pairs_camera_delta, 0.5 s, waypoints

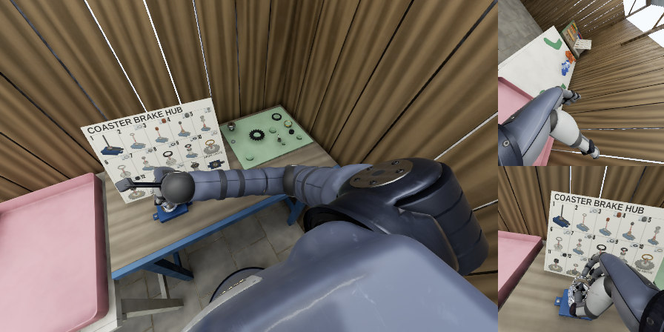R -290 80 584, -48 60 63, -27 -79 55, 23, tips 17 21 107, 17 71 108, 6 45 62, -10 43 56, -22 42 51. L -610 98 151, -60 -69 41, 75 -66 -2, 96, tips 15 12 123, 21 -106 124, 4 -106 125, -13 -107 122, -28 -104 102. Base. Head -36 55. Camera 1518, 0 -58 -82

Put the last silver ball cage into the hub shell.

R: position x=+0 y=+21 z=+29 rotation rx=+0.0 ry=+0.1 rz=+0.2 grip=-15 thumb thumb_x=+0 thumb_y=+5 thumb_z=-1 index index_x=+1 index_y=-7 index_z=-2 middle middle_x=+0 middle_y=-1 middle_z=+1 ring ring_x=+1 ring_y=-1 ring_z=+0 little little_x=+0 little_y=+0 little_z=+0 | L: position x=+0 y=-1 z=+0 rotation rx=-0.3 ry=+0.1 rz=-0.1 | base forward=+0 left=+0 turn_left=+0.0 | head pan=+0.1 tilt=+0.0
